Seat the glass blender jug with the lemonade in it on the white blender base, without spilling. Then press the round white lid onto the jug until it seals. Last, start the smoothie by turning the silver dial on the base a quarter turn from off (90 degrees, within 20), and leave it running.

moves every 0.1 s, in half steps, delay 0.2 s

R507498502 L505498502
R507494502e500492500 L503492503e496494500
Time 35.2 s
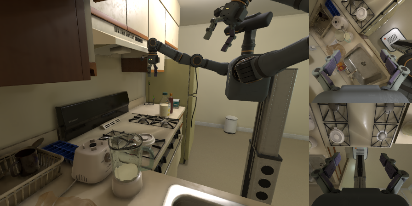C513 R497511512500600500537500593106e574481513 L561474405459590514582530548106e624471345

R507480502e500480500 L503478503e496480500
R505460502e500460500 L503460503e498460501
R505444502e504436499 L505442502e506442504
R505434502e504422500 L505434502e509432507
R507434502e504426499 L505434502e503434503
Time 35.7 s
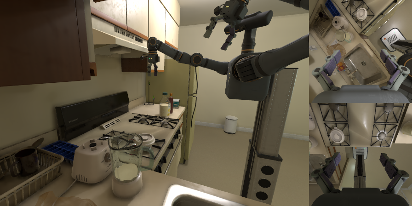C513 R497507512500600500537500593106e574476513 L561471405459590514582530548106e625466345

R507444502e498452501 L505444502e484450493
R507464502e496474500 Le481470490
R504484500 L503482501
hold
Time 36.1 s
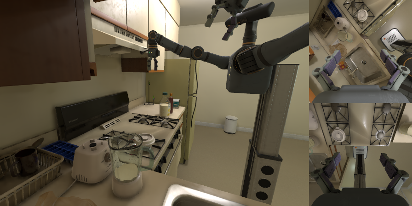C513 R498498513500600500537500593106e574467513 L562461405459590514582530548106e624457345

hold
hold
hold
hold
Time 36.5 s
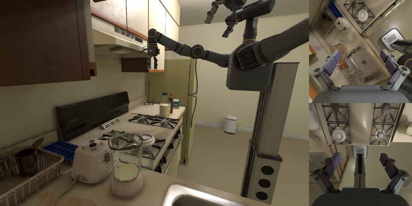C513 R497497512500600500537500593106e574466513 L561460405459590514582530548106e624457345

hold
hold
L499496503498504501500
L496496501497508503500
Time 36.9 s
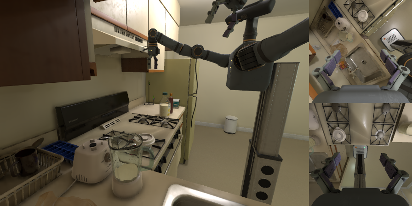C513 R497497513500600500537500593106e574466513 L562460405459590514582530548106e624457345

L494494502495512504500
L490492502493518505500
L484492502491524506500
L477490503488530507500
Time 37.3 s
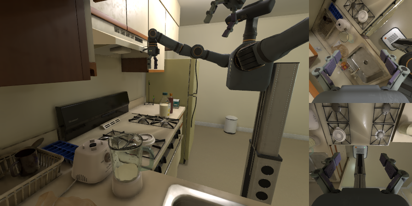C513 R497497512500600500537500593106e574466513 L560459405458590514584532543106e623456345

L473490502487536510500
L467490502485540510500
L463490504484546513500
L458490504480552514500
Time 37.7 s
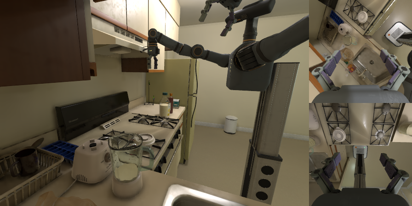C513 R497497512500600500537500593106e574466513 L556458405458589516589538525106e620455344

L454490503477556518500
L449490501475560518500
L442490501473564519500
L438492501472566522500
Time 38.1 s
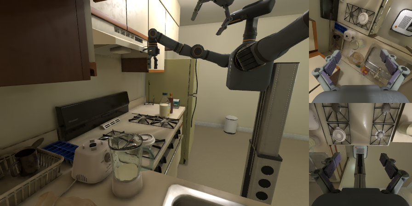C513 R497497512500600500537500593106e574466513 L548457405456588518588546493106e614455344

L434494500468570523500
L429498500466572524500
L425500500465576527500
L422506499463578527500
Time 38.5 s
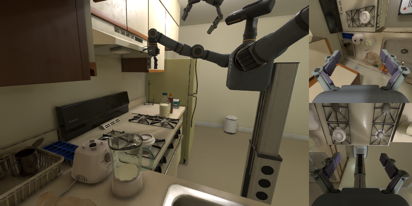C513 R497497512500600500537500593106e574466513 L539456405454586521576551459106e609455343

L419508496460580529500
L415514493458580530500
L413518491456580530500
L410526490455582533500
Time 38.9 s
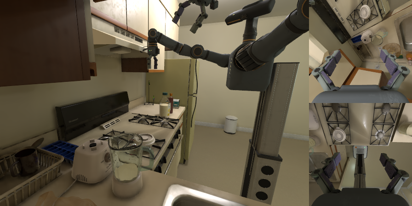C513 R497496512500600500537500593106e574466513 L526458404452584525543547423106e601457343

L409532487453582534500
L408538485450584532500
L408546480449582533500
L409552478446582532500
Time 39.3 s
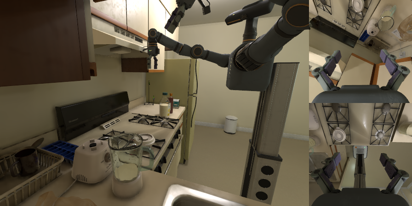C513 R497496513500600500537500593106e574466513 L509463402450582527491526404106e590461343

L411560477444582533500
L414566474443582531500
L417574470442582532500
L420580467441580530500
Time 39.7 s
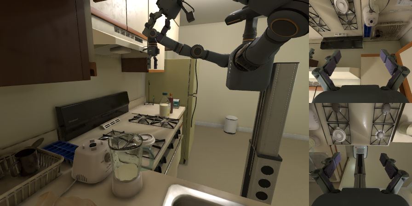C513 R497496512500600500537500593106e574466513 L496471399449582527452498413106e584465344

L426588465440578528500
L431594463439576524500
L437600460440576522500
L444602457439576520500e479542506
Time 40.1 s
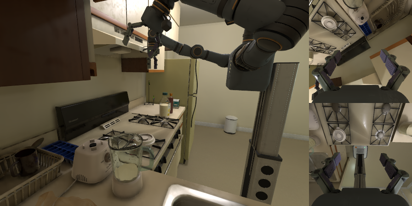C513 R497496512500600500537500593106e574466513 L481485393447582524420463452106e576475345

L453606456440574517500e479548506
L459608456439574515500e483556507
L465610454441572515500e486552508
L473610453442570512500
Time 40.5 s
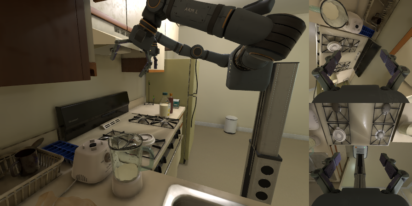C513 R497496513500600500537500593106e574467513 L472502386448583519415447502106e573481346

L480610454445568509500
L488606453446566506500
L495604455449562503500
L499602455451560502500
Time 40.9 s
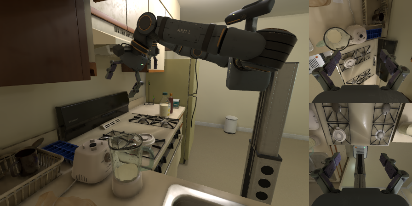C513 R497496512500600500537500593106e574467513 L467519379450586513428450548106e572488347

L505598457453558501500
L508592460457554500500
L511584461461550498500
L514578464464546497500
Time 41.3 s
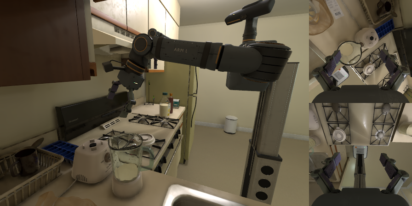C513 R497496512500600500537500593106e574466513 L466533373452588508446464576106e571493348

L515570466466544496500
L516564470471540497500
L516554474475534497500
L517548478479530495500
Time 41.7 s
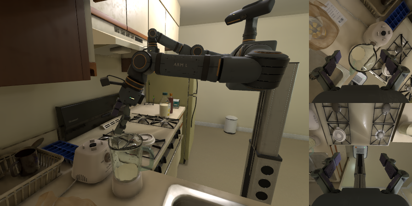C513 R497496512500600500537500593106e574466513 L467547367455589502471483594106e572499348

L516540481481524497500
L514530486486520497500
L513522489488514498500
L510512494493510498500
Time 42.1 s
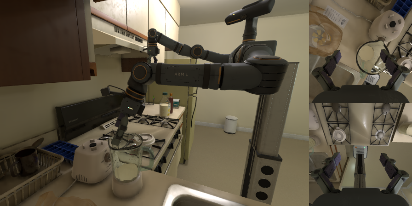C513 R497496512500600500537500593106e574466513 L468555364457590499485494599106e573501348

hold
L508500499
hold
hold
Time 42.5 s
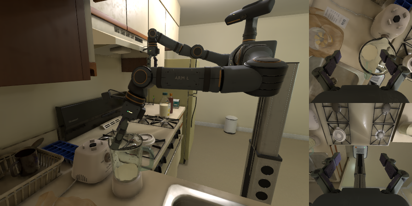C513 R497496512500600500537500593106e574466513 L469557363458591498489497599106e573502349

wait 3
L509494501
L511492500
L513492499
hold
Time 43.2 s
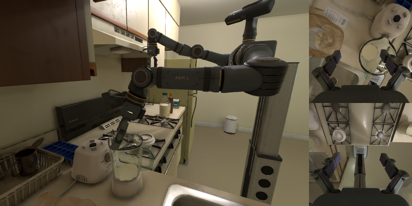C513 R497496512500600500537500593106e574466513 L469557363458591498489497599106e573501348

hold
hold
hold
L510512503500500500484
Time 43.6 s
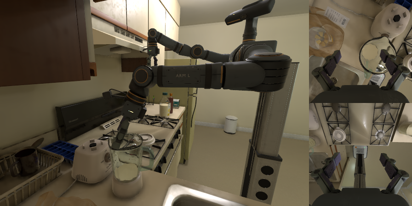C513 R497496512500600500537500593106e574466513 L469556363458591498489497599106e574499348

L512528502500500500460
L517552504500500500460
L519566503501500502460
L520570503501500502460
L518566502501500502460
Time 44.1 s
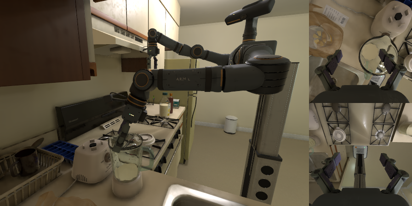C513 R497496513500600500537500593106e574466513 L470560363458591498489497599096e574501348

L518560502500500500469
L518554502498500501480
L516548502
L516540502
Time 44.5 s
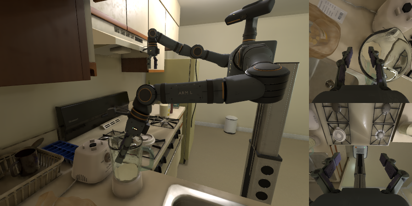C513 R497496512500600500537500593106e574466513 L472573363458591498489497599036e576509349

L512526502
hold
hold
L504496500500500500466
